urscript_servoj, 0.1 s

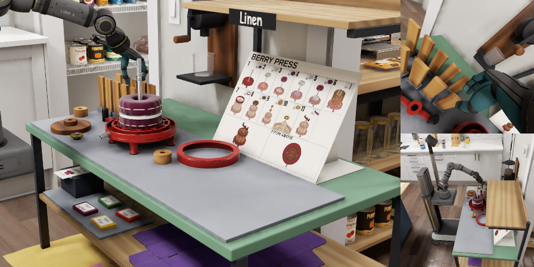R joints -51 30 -61 97 44 38 -27, 566 31 163, -4 1 -100, 100 -1 -4, 26, tips 13 20 105, 18 59 105, 3 59 105. Torso joints 494. Base. Camera -362 -1557 558, 57 76 -30, 80 -60 0
servoj([-0.8815, 0.5173, -1.0665, 1.6954, 0.7664, 0.6549, -0.4702])
rq_move(173)
set_thumb([0.013, 0.020, 0.105])
set_index([0.018, 0.059, 0.105])
set_middle([0.003, 0.059, 0.105])
set_torso([0.494])
set_base([0.000, 0.000, 0.0000])

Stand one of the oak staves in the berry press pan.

servoj([-0.8885, 0.5196, -1.0756, 1.7049, 0.7756, 0.6440, -0.4838])
set_thumb([0.013, 0.020, 0.104])
set_index([0.018, 0.058, 0.105])
set_middle([0.003, 0.059, 0.106])
set_base([0.000, 0.000, 0.0001])
